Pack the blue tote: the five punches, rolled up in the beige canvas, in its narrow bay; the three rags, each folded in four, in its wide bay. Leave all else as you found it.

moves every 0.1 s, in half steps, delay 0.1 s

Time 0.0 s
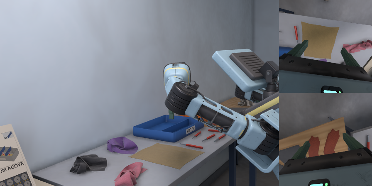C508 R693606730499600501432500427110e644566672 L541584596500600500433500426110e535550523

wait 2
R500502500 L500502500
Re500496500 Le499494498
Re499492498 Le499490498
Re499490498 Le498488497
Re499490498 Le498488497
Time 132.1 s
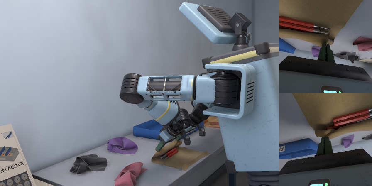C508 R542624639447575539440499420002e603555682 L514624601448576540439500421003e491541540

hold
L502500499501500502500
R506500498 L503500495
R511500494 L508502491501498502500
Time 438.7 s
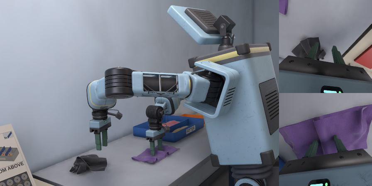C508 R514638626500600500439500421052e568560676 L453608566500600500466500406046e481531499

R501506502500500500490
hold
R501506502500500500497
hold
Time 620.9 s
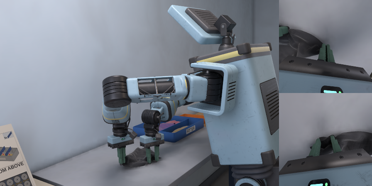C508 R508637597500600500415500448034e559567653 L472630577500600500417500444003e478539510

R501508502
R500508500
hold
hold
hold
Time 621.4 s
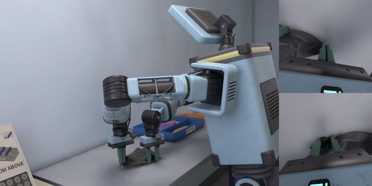C508 R508638598500600500415500448034e559567653 L473630577500600500417500444003e478539510

hold
R500508500500500500492
R499506498
R499506498500500500490
R498506497
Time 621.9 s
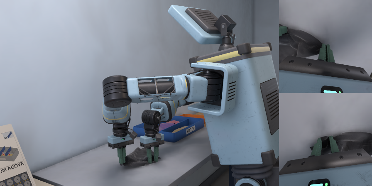C508 R508638597500600500415500448026e559567652 L473630577500600500417500444003e477540510

R497506500500500500493
R497506500
R497506500500500500497
hold
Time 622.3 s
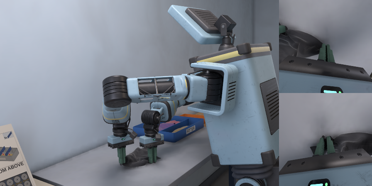C508 R508638597500600500415500448010e559567652 L472630577500600500417500444003e477540510

R500506500500500500503
hold
R500506500500500500495
hold
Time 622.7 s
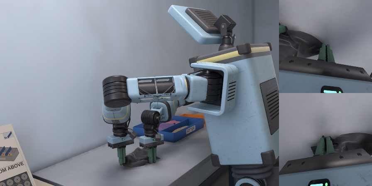C508 R507638597500600500415500448008e559567651 L472630577500600500417500444003e477540510

hold
hold
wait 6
R502480503499498498500 L499486498500498500500
R504452505499496498500 L500472497
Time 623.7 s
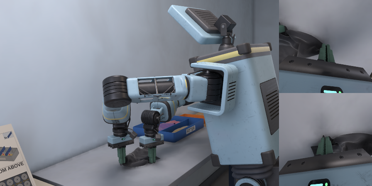C508 R507638597500600500415500448003e559567651 L472630577500600500417500444003e477540510

R508436507500494500500 L502462496500498500500
R513436507500492500500 L505460496
R515438509500494500500 L506456495500498500500
R516438510502494499500 L506454495500496500500
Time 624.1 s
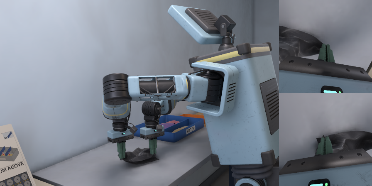C508 R509626598500600500417500444003e559561656 L473623576500600500418500442003e478537507

R521436514502488499500 L513450497498494501500
R526436517499484498500 L523446500498492501500e505474491
R536434523499484498500 L536438507500490500500e505470496
R542434528500484500500 L546436512499490498500e503472500
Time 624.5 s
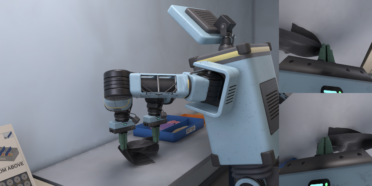C508 R514612601500600500422500438003e560553662 L476612576499600500421499439003e480532503

R548434531500484500500 L555432515499490498500e502470506
R550434534500484500500 L560430519500490500500e503464513
R552436533500484497500 L560432519500490500500e503462520
R550438532500484497500 L560434519499490498500
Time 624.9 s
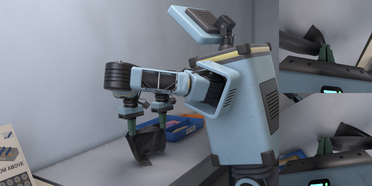C508 R524597607499600500430499429003e564546673 L487597579499600500426499433003e480525505

R548438531502484499500 L560436514499490498500
R546440530500482500500 L560438514499490498500
R546440530499482498500 L560440514502490499500
R548440531500484497500e533456532 L562442514502490499500e510456525
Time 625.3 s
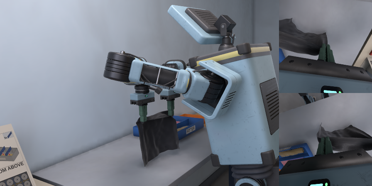C508 R535583614500600500440500420003e571539681 L501582583499600500431499428003e481517509

R546440530502484499500e538442531 L564442513499490498500e514450530
R548442531500484500500e539450530 L567440514499490498500e514450534
R548444531499484498500e539466530 L568442515500490500500e517452535
R545446531502484499500e541464526 L565448515500492500500e520454535
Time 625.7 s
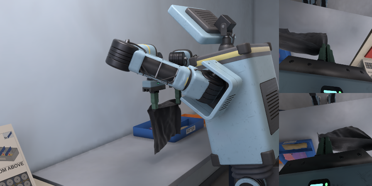C508 R545570621500600500450500413003e579528689 L515569586500600500437500423003e484507516

R528466519502490499500e528470513 L540468509
Re509490505 L512490503499498498500
R499502498
hold
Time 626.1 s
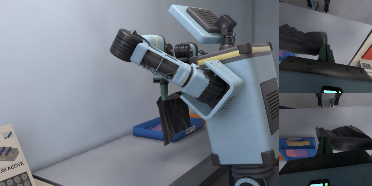C508 R552563625500600500457500410003e585523692 L524562588499600499440499420003e487500521

hold
hold
hold
R500500500
